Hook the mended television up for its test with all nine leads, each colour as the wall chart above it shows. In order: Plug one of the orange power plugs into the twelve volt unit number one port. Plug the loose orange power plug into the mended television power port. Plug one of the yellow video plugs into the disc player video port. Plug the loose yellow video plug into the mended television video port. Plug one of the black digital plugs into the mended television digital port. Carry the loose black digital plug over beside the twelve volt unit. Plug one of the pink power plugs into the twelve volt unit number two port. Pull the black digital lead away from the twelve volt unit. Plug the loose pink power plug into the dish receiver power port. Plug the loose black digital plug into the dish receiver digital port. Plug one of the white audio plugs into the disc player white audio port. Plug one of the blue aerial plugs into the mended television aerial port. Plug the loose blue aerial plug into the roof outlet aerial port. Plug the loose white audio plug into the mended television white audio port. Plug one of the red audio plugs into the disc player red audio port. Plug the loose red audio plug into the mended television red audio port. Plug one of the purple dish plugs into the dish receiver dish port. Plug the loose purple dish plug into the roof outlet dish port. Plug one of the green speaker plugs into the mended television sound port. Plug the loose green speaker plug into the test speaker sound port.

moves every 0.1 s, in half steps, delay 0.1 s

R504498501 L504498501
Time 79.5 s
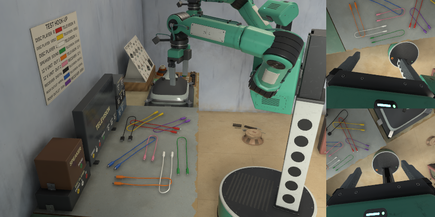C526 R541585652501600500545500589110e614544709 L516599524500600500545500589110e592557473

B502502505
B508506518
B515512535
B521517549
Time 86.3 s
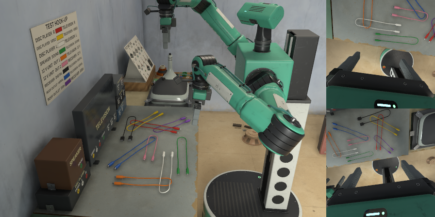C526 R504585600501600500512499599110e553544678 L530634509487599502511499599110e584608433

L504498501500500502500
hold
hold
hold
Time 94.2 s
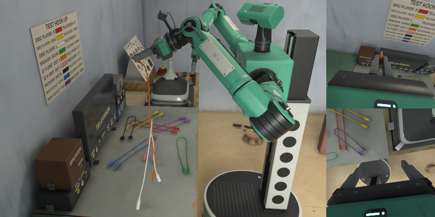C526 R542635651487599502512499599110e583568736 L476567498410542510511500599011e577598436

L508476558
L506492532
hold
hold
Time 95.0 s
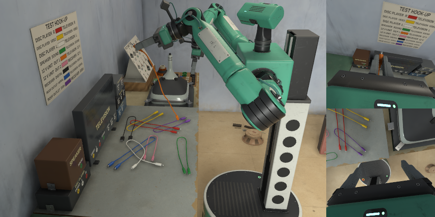C526 R542635651487599502512500599110e583568736 L477562508409540510511500599011e571591440

hold
hold
hold
hold
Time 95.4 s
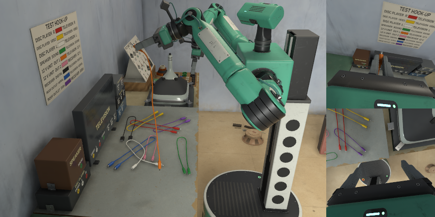C526 R542635651487599502512500599110e583568736 L477562508409540510511500599011e571591440

hold
hold
hold
hold
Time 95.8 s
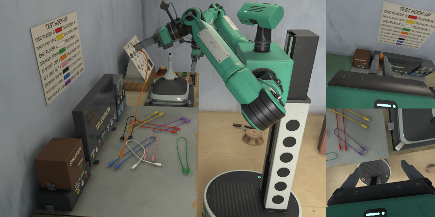C526 R542635651487599502512500599110e583568736 L477562508409540510511500599011e571591440

hold
hold
hold
hold
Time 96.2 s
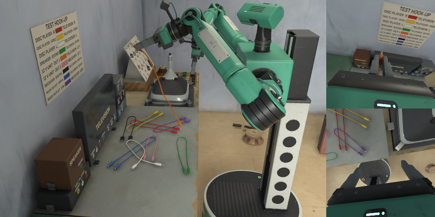C526 R542635651487599502512500599110e583568736 L477562508409540510511500599011e571591440

hold
hold
hold
hold
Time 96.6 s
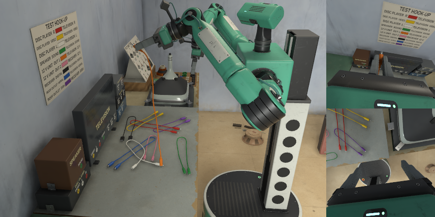C526 R542635651487599502512500599110e583568736 L477562508409540510511500599011e571591440

hold
hold
hold
hold
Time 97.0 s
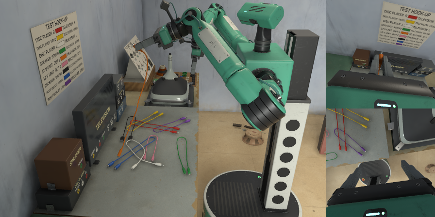C526 R542635651487599502512500599110e583568736 L477562508409540510511500599011e571591440

hold
hold
hold
hold
